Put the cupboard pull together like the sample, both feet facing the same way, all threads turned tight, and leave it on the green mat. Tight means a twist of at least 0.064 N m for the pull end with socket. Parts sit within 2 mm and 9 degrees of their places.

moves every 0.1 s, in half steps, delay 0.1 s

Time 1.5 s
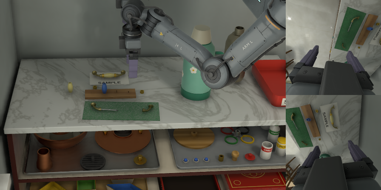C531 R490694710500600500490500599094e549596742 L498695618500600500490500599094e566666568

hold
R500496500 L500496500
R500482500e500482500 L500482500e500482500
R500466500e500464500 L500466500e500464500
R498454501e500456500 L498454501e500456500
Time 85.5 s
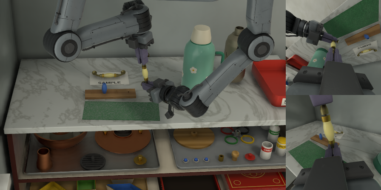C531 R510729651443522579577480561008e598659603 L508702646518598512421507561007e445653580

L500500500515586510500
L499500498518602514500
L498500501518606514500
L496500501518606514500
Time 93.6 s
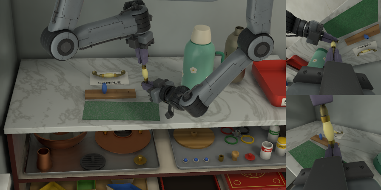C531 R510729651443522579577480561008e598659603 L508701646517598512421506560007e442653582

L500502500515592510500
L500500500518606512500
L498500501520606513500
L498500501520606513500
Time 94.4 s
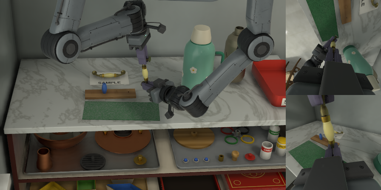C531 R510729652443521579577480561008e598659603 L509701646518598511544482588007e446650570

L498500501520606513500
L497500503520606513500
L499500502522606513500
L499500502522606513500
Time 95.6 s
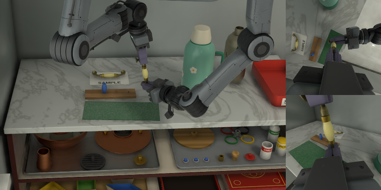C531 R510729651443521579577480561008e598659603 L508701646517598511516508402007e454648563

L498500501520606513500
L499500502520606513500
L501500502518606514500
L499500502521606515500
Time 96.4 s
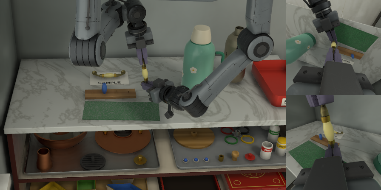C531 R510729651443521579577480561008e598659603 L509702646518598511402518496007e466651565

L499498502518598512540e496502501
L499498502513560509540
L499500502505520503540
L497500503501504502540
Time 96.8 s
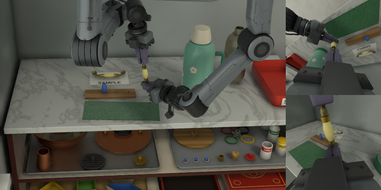C531 R510729651443521579577480561008e598659603 L509702646518598511420507559007e466651566

L500498500501500502540
L500498500502498499540
L499500502500498500540
L500500500500500500528
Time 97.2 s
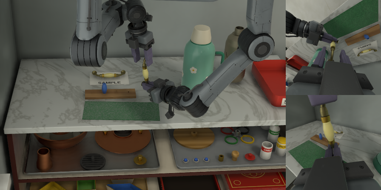C531 R510729651443522579577480561008e599659603 L508702646517598512421507561054e465651566

hold
hold
L499500502498492499500
L501500502492454494500
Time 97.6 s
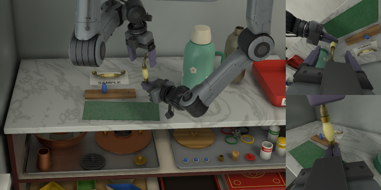C531 R510729651443521579577480561008e599659603 L508702646517598512421507561082e465651566

L502500499485414490500
L498500499480396489500
L502500499480394489500
L500500500482394488500
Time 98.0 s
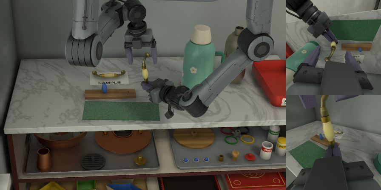C531 R510729651443521579577480561008e598659603 L508702646517598511402516509082e463650564

L498498501482394488500
L500498500482394488500
L502500499482394488500
L498500501482394488500
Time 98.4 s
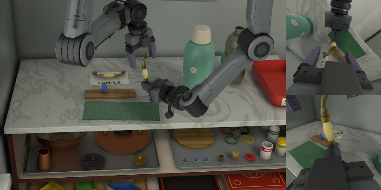C531 R510729651443522579577480561008e598659603 L508701646517598511429520433082e456649563

L498500501482396488500
L500500500482394486500
L501500502482394486500
L500500500480394489500
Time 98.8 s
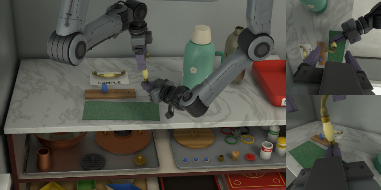C531 R510729651443522579577480561008e599659603 L508702646517598512503511401082e451648563

L500500500480394489500
L500500500482396488500
L500500500482394488500
L500500500482394488500
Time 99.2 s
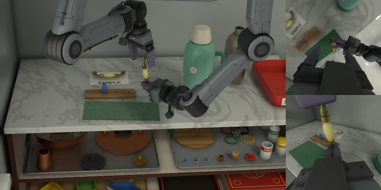C531 R510729651443522579577480561008e599659603 L508702646517598512575495434082e447648565

L501500502482394486500
L500500500480394487500
L501500498480394487500
L498500501482394488500
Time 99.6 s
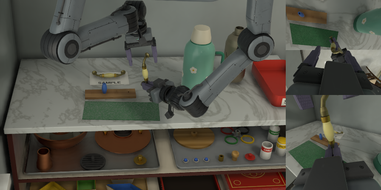C531 R510729651443522579577480561008e598659603 L508702646518598511598481511082e446649567

L499500502482394488500
L500500500480394489500
L500500500480394489500
L499500502480394489500
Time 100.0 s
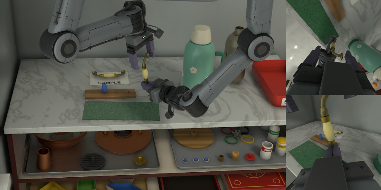C531 R510729651443522579577480561008e598659603 L508701646517598512555480581082e444651573

L500500500482394486500
L502500499482394486500
L502500499480394489462
L499500502480396489500e490504525
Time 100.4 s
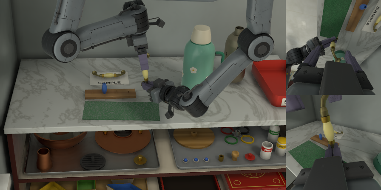C531 R510729651443522579577480561008e599659603 L508701646518598512476493597082e444653578

L496502501483402490500e499500496
L501502496488438493500
hold
hold
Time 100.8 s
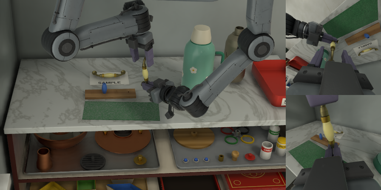C531 R510729651443522579577480561008e598659603 L508702646517598511421507561052e443653581

L500500500500500500460
L500500500500500500460
L500500500502500499469
hold
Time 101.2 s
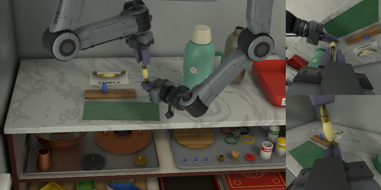C531 R510729651443522579577480561008e598659603 L508702646517598511421507560016e443653582

hold
hold
hold
hold
L500500500508544506500
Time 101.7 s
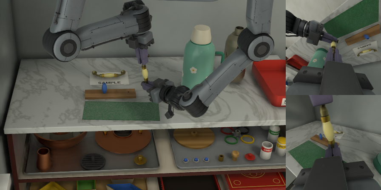C531 R510729651443522579577480561008e598659603 L508702646518598512421507560007e444653580

L500500500515586510500
L498500501518598512500
L500500500518600512500
L499500502518600514500
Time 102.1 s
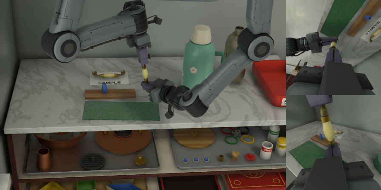C531 R510729651443522579577480561008e598659603 L508702646518598511470494595007e444652576

L499500502520602513500
L496500501520600511500
L498500501518600512500
L499500502518600514500
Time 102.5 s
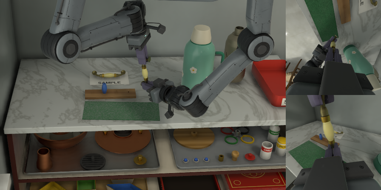C531 R510729651443521579577480561008e598659603 L508701646518598511545481587007e445650570

L497500503520600513500
L499500502520600511500
L498500501520600511500
L499500502520600513500
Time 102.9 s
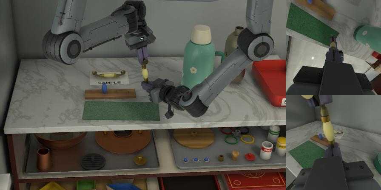C531 R510729651443521579577480561008e598659603 L508702645518598511594480527007e447648566

L499500502520600513500
L499500502520600511500
L501500502520600511500
L501500502520600511500
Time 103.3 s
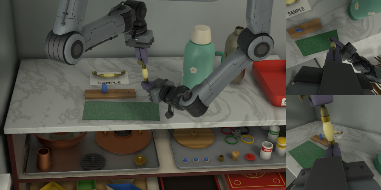C531 R510729652443522579577480561008e598659603 L508702646518598511587490451007e449648564

L499498502518600512500
L500500500518598512500
L500500500520600511500
L499500502520600511500
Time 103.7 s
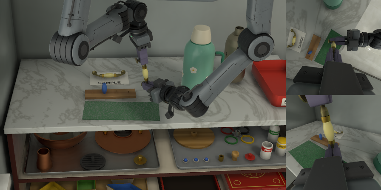C531 R510729651443522579577480561008e598659603 L508702646518598511528506404007e453648562

L499500502518600514500
L499500502518600514500
L498500501518598512500
L498500501515584510500
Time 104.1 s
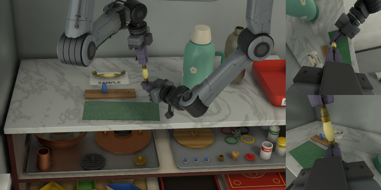C531 R510729651443521579577480561008e598659603 L508702646518598511452518414007e458649563

L498500501513566509500
L499500502510548508500
L499500502508534506500
L498498501505520503500
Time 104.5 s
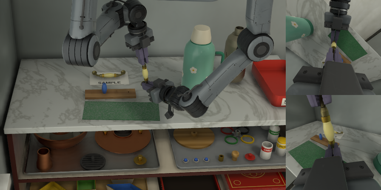C531 R510729651443521579577480561008e598659603 L508702646518598511418521446007e461650564

L498498501503510503500
hold
L498500501
hold
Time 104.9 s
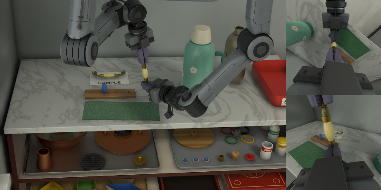C531 R510729651443521580577480560008e598659603 L508701646518598512415521452007e460650565

hold
L498500501501506502500
L498500501501512502500
L498500499
hold
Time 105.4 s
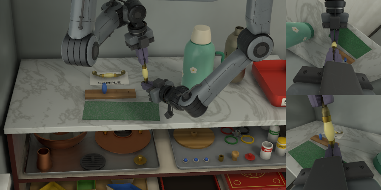C531 R510729651444522580577480560008e598659603 L508701646518598512413522456007e461650564

hold
hold
L499500498499502502522
hold
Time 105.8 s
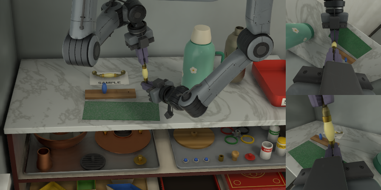C531 R510729651444522580577480560008e598659603 L508701646518598512413522457007e461650564

hold
hold
hold
hold
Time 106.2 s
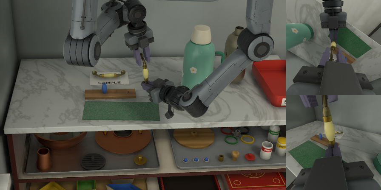C531 R510729651443522579577480561008e598659603 L508701646518598512412521457029e462650564

hold
hold
hold
hold
Le479498497
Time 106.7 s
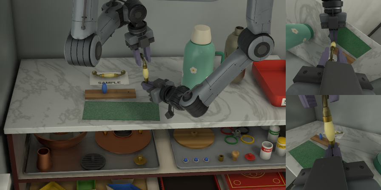C531 R510729651443522579577480561008e598659603 L508701646517598511412521457029e462650564

Le470496496
Le467494494
L498486499
L490458494
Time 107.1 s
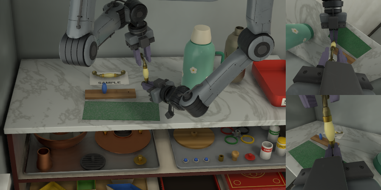C531 R510729651443522579577480561008e598659603 L508701646517598511412520458029e459649563

L480442503502500501500
L461446523505498503500e564486477
R500502500497502497500 L440466547508496506500e548498500
R500504500491504490500 L426496565512494507500
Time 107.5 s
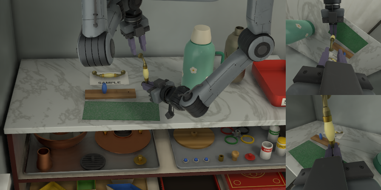C531 R510729651443522579577480561008e599659603 L502690649516598514412520457029e473645556

R502508499485506483500 L423514578513494509530
R504512499482508478500 L421520579511494511500
R503512497477508475500 L421520579511494511500
R502512493475506476500 L422520574511494510500
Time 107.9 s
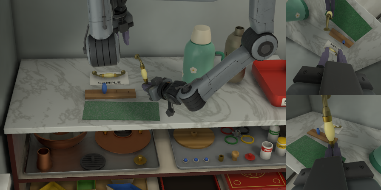C531 R511731651451539578577476560008e602658604 L485693665508597523413518455029e477649564

R505512495474504474500e507498513 L431518568511494510500
R505512495476504473500e504498515 L444514556508496508500
R500512494474502474500 L458508538504496507500
R504512491473500474500 L484504517
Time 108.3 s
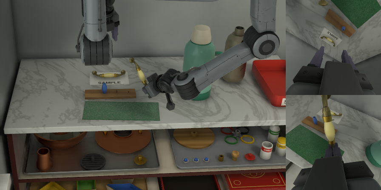C531 R512734650464562570574473562008e604658607 L471697679501596529413516453059e471654575

R506512490473496476500
R506512492475496476500
R504510493475494476500
R502508491473492476500
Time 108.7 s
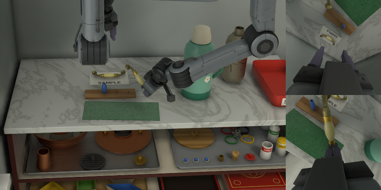C531 R513737648477581554566472569008e603658609 L470697680500596529413515452059e469655577

R504508491473492476500
R504508491474490478500
R503508489472488479500
R504508491472486479500
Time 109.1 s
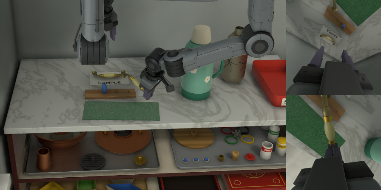C531 R514739646490593535556477579008e601658610 L470697680500596529413515452059e468655577

R504508491474486480500
R504506491475484482500
R504506491475482482500
R504506491475482482500
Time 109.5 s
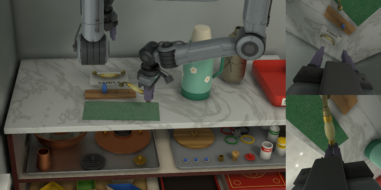C531 R515741643502599514543486589008e595659606 L470697680500596529413515452059e468655577

R504510491475482482500
R502516493475482484500
R502526493480484487500
R501538496488490493500
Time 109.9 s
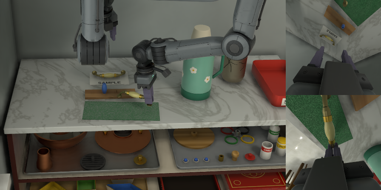C531 R515744642515599496529500596008e585659605 L470697680500596529413515452059e468655577

R501540498495496497500
R500530500
R501518502500500500527
hold
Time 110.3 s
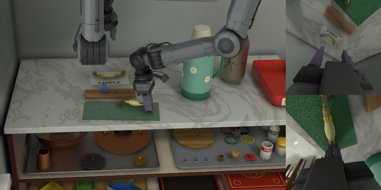C531 R516751641518598493525503597008e578658607 L470697680500596529413515452059e468655577

hold
hold
hold
hold
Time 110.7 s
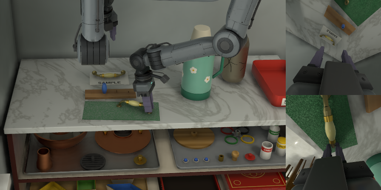C531 R516752641518598493525503597025e578658607 L470697680500596529413515452059e468655577

hold
hold
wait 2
R500480500
R500456500500500500526
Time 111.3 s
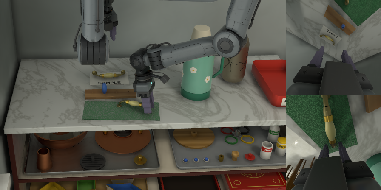C531 R516751641518598493525503597035e578658607 L470697680500596529413515452059e468655577

R500438500
R500428500
R500426500
R500428500
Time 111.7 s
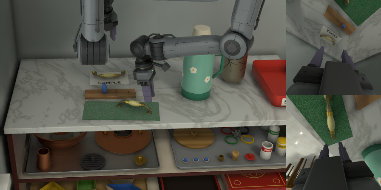C531 R516737641517598493526503597037e583659605 L470697680500596529413515452059e468655577

R500438500
R500454500
R499476498
R499492498
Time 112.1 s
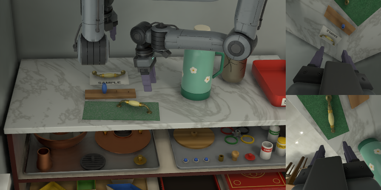C531 R516725641517598493526503597061e586659604 L470697680500596529413515452059e468655577

hold
hold
hold
hold
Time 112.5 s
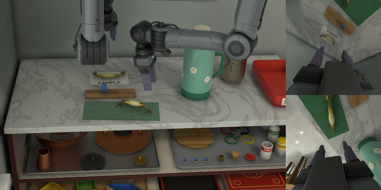C531 R516724641518598493525503597061e586659604 L470697680500596529413515452059e468655577

hold
hold
hold
hold
